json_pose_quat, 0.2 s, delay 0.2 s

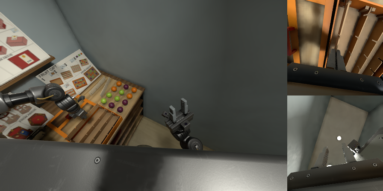R 285 -109 482, 18 30 94, -56 82 -15, 40. L 359 451 112, -2 1 -100, -41 -91 0, 2. Base. Camera 120 4 783, 56 3 -83, 5 -100 0
{"right": {"position": [0.285, -0.109, 0.482], "rotation": [0.944, -0.119, 0.129, 0.279], "gripper": 0.040}, "left": {"position": [0.359, 0.451, 0.112], "rotation": [0.002, -0.977, 0.212, 0.009], "gripper": 0.002}, "base": [0.000, 0.000, 0.000]}

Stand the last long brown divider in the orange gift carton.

{"right": {"position": [0.286, -0.109, 0.482]}, "left": {"position": [0.358, 0.451, 0.068], "rotation": [-0.001, -0.977, 0.212, 0.004], "gripper": 0.000}}
